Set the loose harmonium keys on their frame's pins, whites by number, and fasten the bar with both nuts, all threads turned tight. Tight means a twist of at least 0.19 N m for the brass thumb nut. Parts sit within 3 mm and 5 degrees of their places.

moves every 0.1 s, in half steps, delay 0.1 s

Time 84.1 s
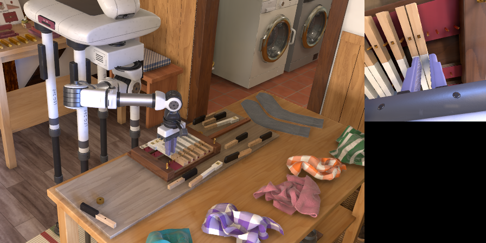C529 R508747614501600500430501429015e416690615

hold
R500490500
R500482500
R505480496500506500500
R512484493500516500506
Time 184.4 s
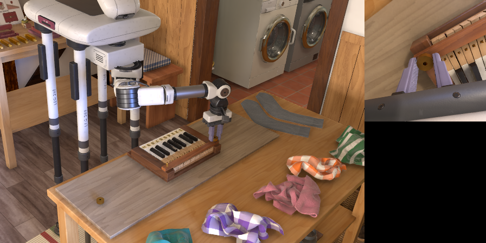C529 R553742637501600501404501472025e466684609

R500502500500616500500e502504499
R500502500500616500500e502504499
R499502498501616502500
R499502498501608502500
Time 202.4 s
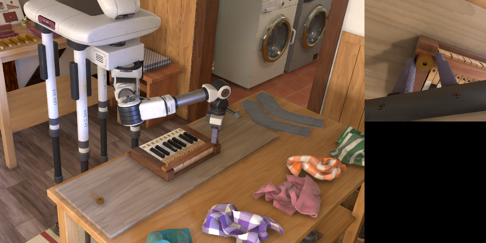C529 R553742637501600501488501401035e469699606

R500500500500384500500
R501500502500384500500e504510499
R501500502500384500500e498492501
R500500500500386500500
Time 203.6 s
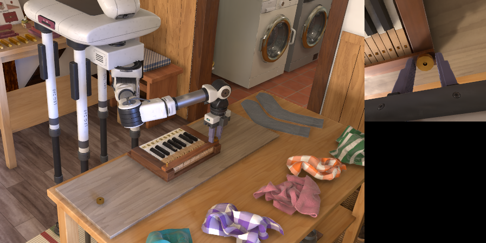C529 R553742637501600501556499583035e469698606

R501500502500384500500
R500502500500392500494
R500500500500432500500
R500500500500474500500
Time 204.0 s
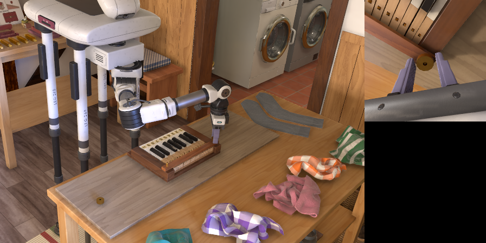C529 R553742637501600501486499599035e470702605

R500500500
R500500500500500500494
hold
R500500500500508500500
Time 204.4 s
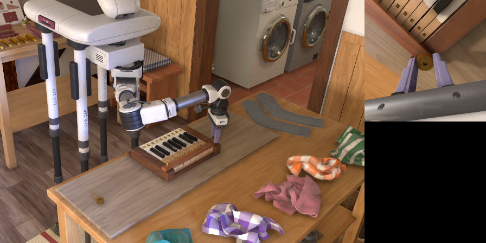C529 R553742637501600501475499597027e470703605

R500500500500550500500
R500500500500594500494
R500500500500614500500
R500500500500616500500
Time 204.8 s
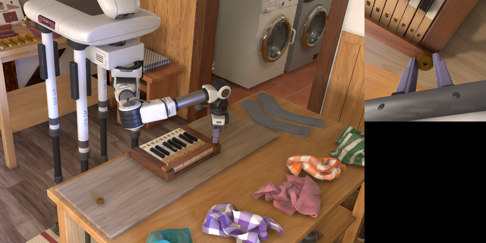C529 R553742637501600501521499598027e469699606

R500500500500618500500
R500500500500618500500
R500500500500618500500
R500500500500620500500e493464508
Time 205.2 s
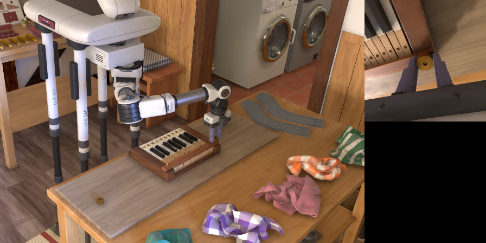C529 R553742637501600501588499548027e468694606

R500500500500620500500
R500500500501618502500
R500500500501618502500
R500500500500618500500
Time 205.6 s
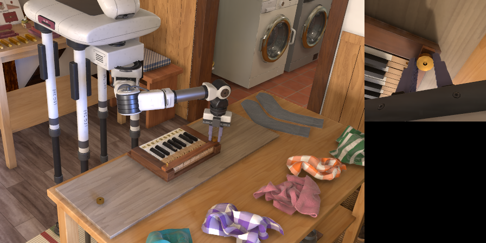C529 R553742637501600501596499473027e467688608

R500500500500618500500e500490503
R500500500500618500500
R500500500500618500500e502504499
R500500500500620500500e502506499
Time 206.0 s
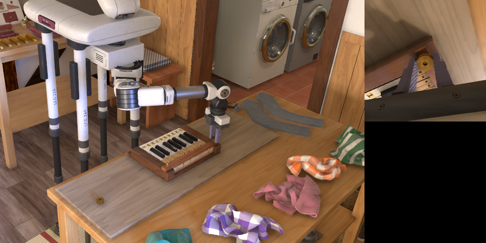C529 R553742637501600501532501405027e466684609

R500500500500620500500
R500500500500618500500e500500500
R500500500501618502500
R502500499501618502500e503508498
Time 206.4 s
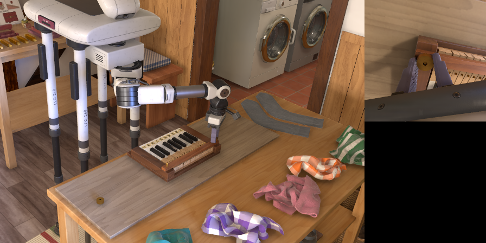C529 R553742637501600501457501410027e466684609

R502500499500618500500e499504498
R500500497500618500500e499506498
R499500498500620500500e499504498
R499500498500620500500
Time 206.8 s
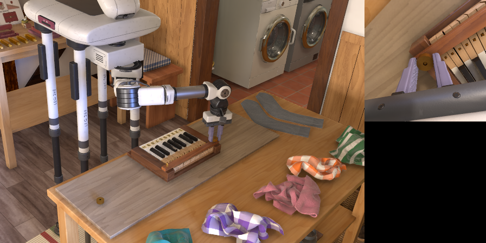C529 R553742637501600501401501485027e466685609

R499500498500618500500e500500500
R499500498498610501500e500500500
R499500498498570501500
R499500498500528500500
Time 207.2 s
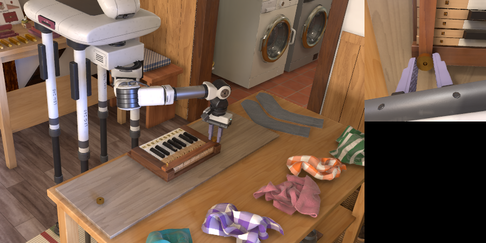C529 R553742637501600501421500562027e466683609

hold
hold
R499500498500530500500
R499500498500556500500
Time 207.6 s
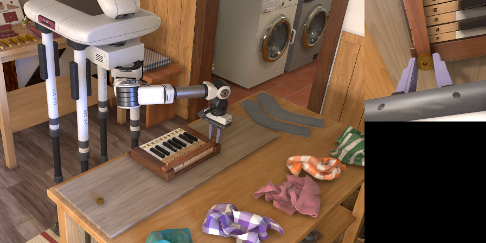C529 R553742637501600501427500568027e466682610

R499500498500542500500
hold
hold
R499500498500500500510
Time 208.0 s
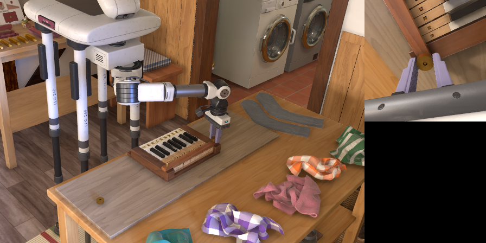C529 R553742637501600501446500584027e466680610

R499500498500500500508
hold
hold
hold
hold
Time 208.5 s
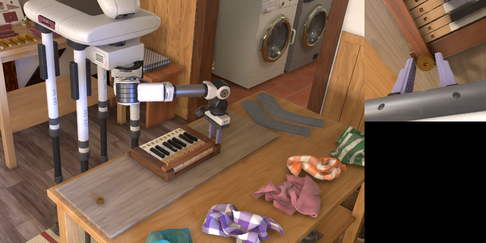C529 R553742637501600501446500584035e466680610

R500500500500492500500
R500500500500452500500e505520493
R500500500500410500500
R500500500500390500500
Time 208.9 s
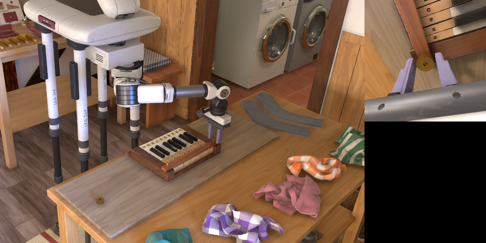C529 R553742637501600501428500569035e466682610

R500500500498386501500
R501500502500384500500e507538489
R501500502500384500500
R500500500500384500500
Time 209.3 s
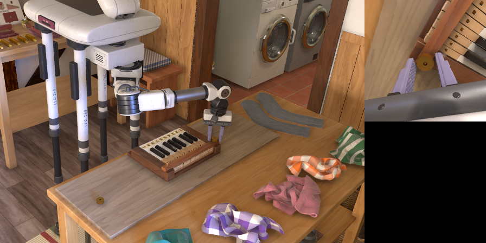C529 R553742637501600501402501481035e467691607

R500500500499384498500
R500500500499386498500
R500500500500386500500e506530495
R500500500500384500500
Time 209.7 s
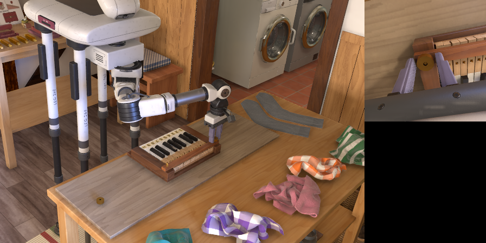C529 R553742637501600501440501420035e468695606

R500500500500384500500
R498500501500384500500e498492501
R500500500500384500500
R500500500500386500500
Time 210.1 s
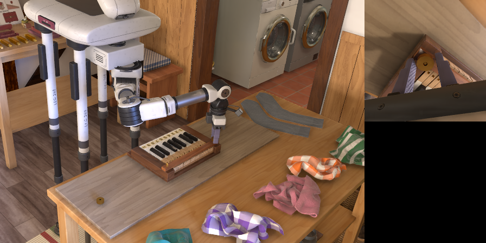C529 R553742637501600501532501405035e469698606

R500502500500386500500e497496500
R500500500500384500500e496488501
R500498500500384500500
R500500500500384500500
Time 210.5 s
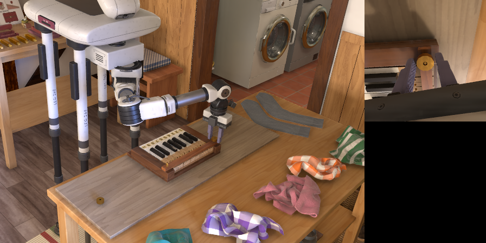C529 R553742637501600501588500452035e469698606

R500502500500384500500e498492501
R500500500500386500500
R500498500500386500500
R500500500502384499500e494496499
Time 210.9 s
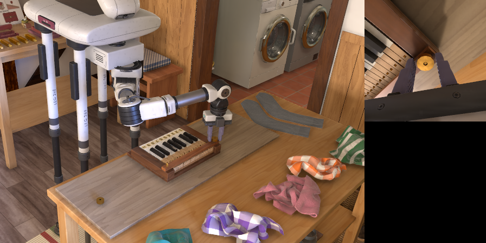C529 R553742637501600501590499543035e469700606

R500502500500384500500e496488501
R500500500500384500500
R501500502500384500500
R502500499500386500500
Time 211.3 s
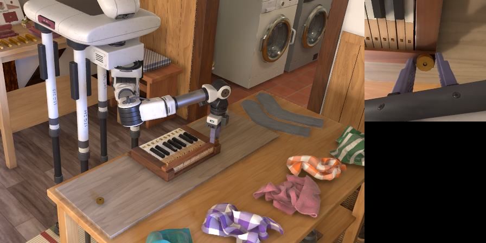C529 R553742637501600501526498596035e469700605

R500500500500394500494
R500500500500432500500
R500500500500474500500
R500500500500496500494
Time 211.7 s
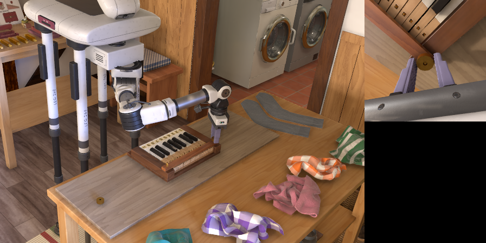C529 R553742637501600501475499597029e470703605

hold
R500500500500500500494
hold
hold
R500500500500508500500
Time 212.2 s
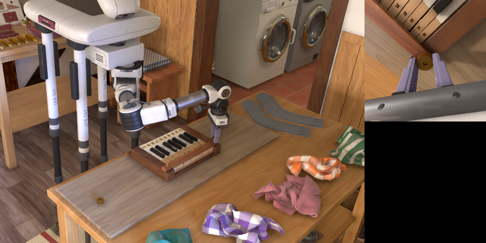C529 R553742637501600501475499597026e470703605

R500500500500548500500
R500502500500592500500
R499502498500612500504
R498502501500616500500
